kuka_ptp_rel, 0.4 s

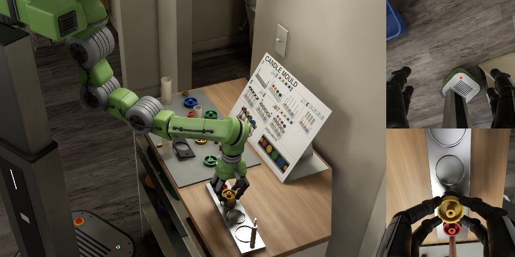R joints 82 6 61 39 131 133 -95, 154 -681 58, 0 0 -100, -82 58 0, 26, tips 19 -21 146, 18 21 146, -18 22 146, -18 -22 146. L joints 45 -22 96 42 110 160 -167, 362 478 155, 0 0 -100, 61 -79 0, 126, tips 18 74 147, 18 -74 147, -18 -74 147, -18 74 147. Torso joints 741. Base. Camera -830 -1259 1200, 64 47 -61, 59 -80 0

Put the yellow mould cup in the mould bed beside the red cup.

R: PTP_REL {A1 0.02, A2 0.24, A3 -3.76, A4 1.21, A5 2.61, A6 -3.97, A7 2.59}
R: GRIP(10.9)
